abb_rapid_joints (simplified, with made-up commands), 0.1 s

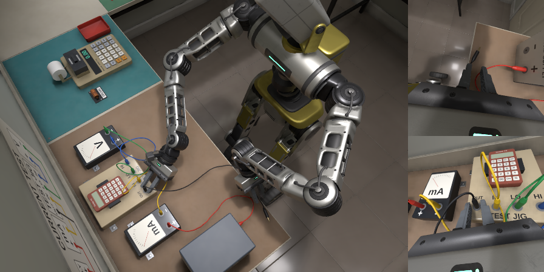R joints 63 15 -89 72 13 -48 74, 634 -17 61, 79 17 -59, 20 -98 0, 21. L joints 86 37 -118 118 69 -101 -4, 335 250 70, 1 58 -82, 100 -1 0, 21. Torso joints 461. Base. Camera 703 400 1182, -28 -37 -89, -81 59 1
T_ROB_R: MoveAbsJ [62.6,15.1,-88.5,71.5,13.3,-47.8,74.1], v10, fine, tool0;
T_ROB_R: g_MoveTo 21.3;
T_ROB_L: MoveAbsJ [85.8,37.0,-117.8,118.3,68.6,-100.6,-4.0], v10, fine, tool0;
T_ROB_L: g_MoveTo 20.5;
Set_torso [461.5];
Set_base [0.0,0.0,0.0];

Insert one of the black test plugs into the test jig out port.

T_ROB_R: MoveAbsJ [62.6,15.1,-88.5,71.5,13.4,-47.8,74.1], v10, fine, tool0;
T_ROB_R: g_MoveTo 25.9;
T_ROB_L: MoveAbsJ [85.3,38.3,-121.6,119.8,62.6,-99.3,-7.4], v200, fine, tool0;
